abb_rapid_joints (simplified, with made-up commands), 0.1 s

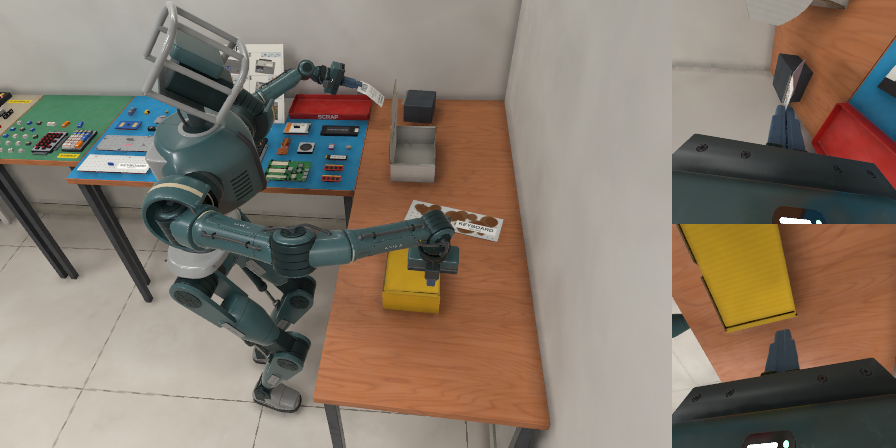R joints 99 22 -112 56 114 -76 -60, 604 -164 150, 0 14 -99, 100 0 0, 0. L joints 139 137 -112 87 97 -47 -141, 292 728 164, 89 23 -40, -41 0 -91, 0. Torso joints 388. Base. Camera 593 -938 1099, -19 69 -70, 98 18 -8
T_ROB_R: MoveAbsJ [99.1,22.2,-111.7,56.4,114.5,-76.1,-60.3], v10, fine, tool0;
T_ROB_R: g_MoveTo 0.0;
T_ROB_L: MoveAbsJ [138.6,136.5,-112.2,87.0,96.8,-46.7,-140.9], v10, fine, tool0;
T_ROB_L: g_MoveTo 0.2;
Set_torso [387.7];
Set_base [0.0,0.0,0.0];

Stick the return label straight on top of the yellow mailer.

T_ROB_R: MoveAbsJ [98.9,21.8,-111.7,55.7,114.5,-76.2,-60.5], v100, fine, tool0;
T_ROB_L: MoveAbsJ [138.8,136.3,-112.6,86.7,96.7,-46.6,-141.0], v200, fine, tool0;
T_ROB_L: g_MoveTo 0.0;
Set_base [-16.4,-14.8,1.0];
